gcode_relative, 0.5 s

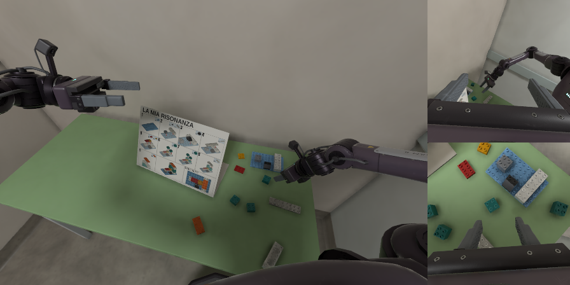R 434 -407 106, 39 10 -92, 27 -96 1, 60. L 536 69 517, -21 -98 -7, -94 18 30, 110. Base. Head -16 48. Camera 131 -23 752, 64 -18 -75, -28 -96 0

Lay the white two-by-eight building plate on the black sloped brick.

T1 G91 G1 X-74.1 Y7.9 Z-25.6 A0.1 B0.5 C31.2 S62.8
